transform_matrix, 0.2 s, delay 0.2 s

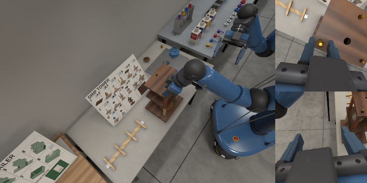R 447 -9 392, 31 79 -53, 93 -37 0, 94. L 714 166 343, 39 -11 -91, -27 -96 0, 33. Base. Camera 720 536 988, 18 -47 -86, -98 -15 -12
right matrix: 0.196 0.930 0.311 0.447 0.493 -0.368 0.788 -0.009 0.848 0.000 -0.531 0.392; gripper: 0.094
left matrix: 0.879 -0.268 0.394 0.714 -0.244 -0.964 -0.110 0.166 0.409 0.000 -0.913 0.343; gripper: 0.033
base: 0.000 0.000 0.000

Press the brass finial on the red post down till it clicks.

right matrix: 0.196 0.930 0.311 0.447 0.493 -0.368 0.788 -0.009 0.848 -0.001 -0.531 0.392
left matrix: 0.879 -0.268 0.394 0.717 -0.245 -0.963 -0.110 0.163 0.409 0.000 -0.913 0.349; gripper: 0.000
